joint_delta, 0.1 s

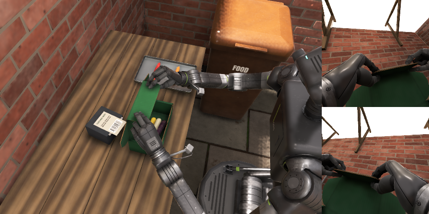R joints 40 31 -30 108 23 -1 34, 592 -70 213, 68 70 -19, 26 0 97, 5, tips 13 36 124, 24 54 125, 8 57 127, -10 43 56, -22 42 51. L joints 40 33 -29 109 58 0 1, 591 84 215, 68 -71 -18, -26 0 -97, 3, tips 14 -35 124, 23 -51 126, 7 -56 124, -10 -43 56, -22 -42 51. Torso joints 189. Base. Camera 417 543 935, 13 -58 -80, -97 -25 3

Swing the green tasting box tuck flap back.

R523531521549553365551519t501489500i501515500m499512498r500498504l501498502 L468419639548463278548518t501510500i501482499m500489501r500502504l501501502 B500500500
